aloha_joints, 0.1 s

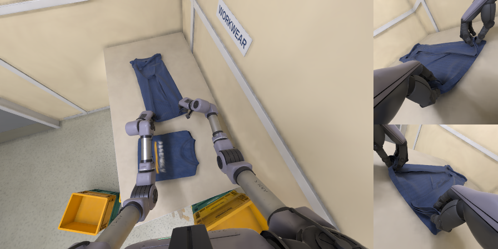R joints 31 -5 48 -151 49 134, 624 -24 25, 2 12 -99, 81 58 9, 2, tips 16 44 122, 22 59 125, 5 62 124, -12 57 123, -30 56 109. L joints 12 -7 85 5 -56 -10, 570 179 24, 7 -11 -99, -98 16 -9, 0, tips 16 -47 120, 22 -61 126, 5 -61 124, -11 -55 122, -30 -56 110. Torso joints 594. Base. Camera 216 -6 802, 36 -4 -93, -11 -99 0
[0.216, -0.129, 1.481, 0.087, -0.985, -0.175, 0.00, 0.016, -0.047, 0.120, 0.022, -0.061, 0.126, 0.005, -0.061, 0.124, -0.011, -0.055, 0.122, -0.030, -0.056, 0.110, 0.543, -0.088, 0.846, -2.641, 0.857, 2.335, 0.02, 0.016, 0.044, 0.122, 0.022, 0.059, 0.125, 0.005, 0.062, 0.124, -0.012, 0.057, 0.123, -0.030, 0.056, 0.109, 0.594, 0.000, 0.000, 0.000]

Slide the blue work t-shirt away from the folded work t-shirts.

[0.216, -0.125, 1.525, 0.103, -1.031, -0.166, 0.00, 0.021, -0.077, 0.101, 0.020, -0.034, 0.114, 0.005, -0.051, 0.120, -0.012, -0.054, 0.122, -0.030, -0.057, 0.110, 0.535, -0.087, 0.904, -2.654, 0.903, 2.367, 0.00, 0.021, 0.078, 0.100, 0.019, 0.034, 0.113, 0.005, 0.051, 0.120, -0.012, 0.055, 0.122, -0.030, 0.056, 0.109, 0.595, 0.000, 0.000, 0.000]
